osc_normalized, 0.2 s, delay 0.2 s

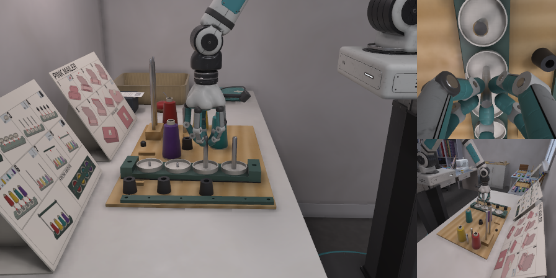R 558 101 115, 0 0 -100, 87 49 0, 19, tips 0 -17 146, 17 -6 146, 10 15 147, -10 14 147, -17 -5 146. Base. Camera 562 1058 471, -1 -94 -35, -100 1 1

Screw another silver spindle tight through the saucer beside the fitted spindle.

[0.000, 0.003, 0.000, 0.000, 0.002, 0.619, 0.76, 0.000, 0.000, 0.000, 0.000, 0.000, 0.000, 0.000, 0.000, 0.000, 0.000, 0.000, 0.000, 0.000, 0.000, 0.000, 0.000, 0.000, 0.000]
